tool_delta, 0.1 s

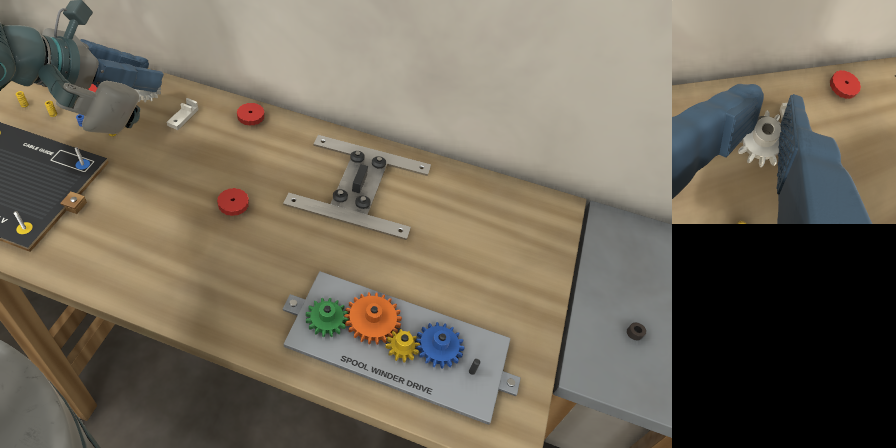R -254 609 755, 64 57 52, 63 0 -78, 18. Camera 685, 3 78 62, 100 -4 0

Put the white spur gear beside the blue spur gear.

R516548495498500501482
